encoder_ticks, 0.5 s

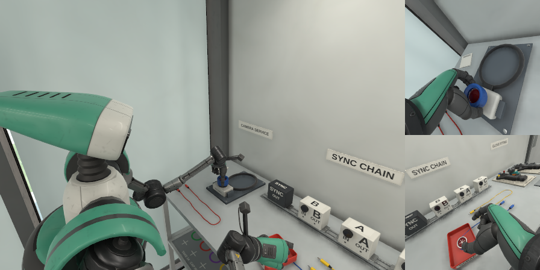R joints 63 68 -82 135 7 -67 148, 486 -155 134, 55 53 -64, 70 -72 1, 42, tips 15 8 124, 15 85 126, 7 44 74, -10 40 66, -22 39 59. L joints 37 13 -10 89 -16 -102 59, 575 314 80, 2 -1 -100, -50 -87 0, 62, tips 14 -8 124, 24 -84 126, 6 -85 126, -10 -41 62, -21 -39 59. Torso joints 296. Base. Camera 66 -549 714, 40 85 -36, 90 -44 -4
2762,2820,1111,3582,2122,1280,3729,42,15,8,124,15,85,126,7,44,74,-10,40,66,-22,39,59,2467,2199,1929,3061,1865,891,2720,62,14,-8,124,24,-84,126,6,-85,126,-10,-41,62,-21,-39,59,296,0,0,2048

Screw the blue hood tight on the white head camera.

2760,2819,1110,3582,2120,1280,3730,42,15,8,124,15,86,126,7,44,74,-10,40,66,-21,39,59,2656,2025,2059,2721,1576,738,3104,60,15,-9,124,24,-85,126,6,-84,126,-10,-41,65,-21,-40,58,296,0,0,2048
